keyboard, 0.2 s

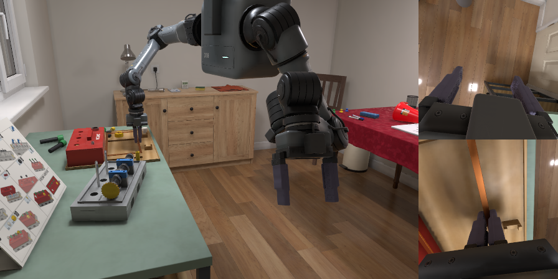R -335 462 1428, -1 100 0, 96 1 28, 9. L 187 284 533, 5 90 -44, -95 -9 -29, 94. Base. Camera 511, 0 31 95, 100 -1 0

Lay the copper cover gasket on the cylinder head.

R> d2 r43 s12 e1 x9
